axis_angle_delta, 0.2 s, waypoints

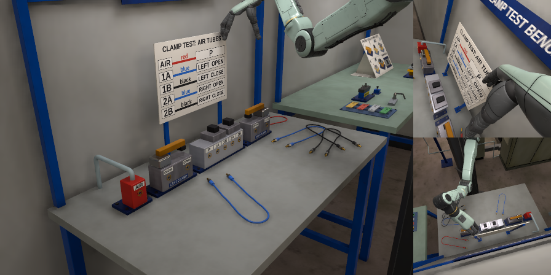R 506 -506 476, 0 0 -100, 100 0 0, 115, tips 19 -13 148, 27 125 149, 5 126 150, -16 126 145. Base. Camera 508 1103 689, 9 -92 -38, -100 -8 -2

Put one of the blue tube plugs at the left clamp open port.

position: 0.0 0.0 0.0; gripper: 9.7; index: -0.5 0.0 0.0; middle: 0.1 -5.2 -1.8; ring: 0.0 -4.9 -0.8
base: 0.0 0.0 0.0
